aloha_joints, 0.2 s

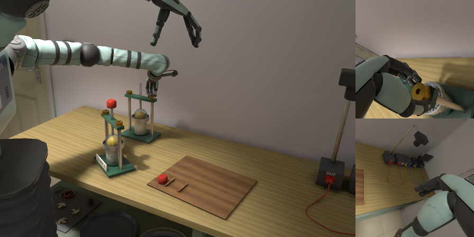R joints 128 55 -93 86 -108 91 -150, 511 -109 587, 0 0 -100, 100 0 0, 81, tips 13 -10 103, 18 89 104, 3 90 105. L joints 64 54 -62 42 87 -113 145, 536 552 224, 0 0 -100, 30 -95 0, 31, tips 12 -18 104, 20 -61 105, 6 -61 105. Torso joints 421. Base. Camera 368 -883 723, 18 90 -39, 98 -18 4
[1.117, 0.946, -1.082, 0.728, 1.519, -1.980, 2.537, 0.38, 0.012, -0.018, 0.104, 0.020, -0.061, 0.105, 0.006, -0.061, 0.105, 2.233, 0.966, -1.623, 1.505, -1.891, 1.592, -2.613, 1.00, 0.013, -0.010, 0.103, 0.018, 0.089, 0.104, 0.003, 0.090, 0.105, 0.421, 0.000, 0.000, 0.000]

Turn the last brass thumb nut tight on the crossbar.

[1.117, 0.945, -1.081, 0.729, 1.521, -1.984, 2.537, 0.38, 0.012, -0.017, 0.104, 0.020, -0.060, 0.106, 0.006, -0.061, 0.105, 2.234, 0.967, -1.623, 1.507, -1.891, 1.593, -2.612, 1.00, 0.013, -0.010, 0.103, 0.018, 0.089, 0.104, 0.003, 0.090, 0.105, 0.421, 0.000, 0.000, 0.000]
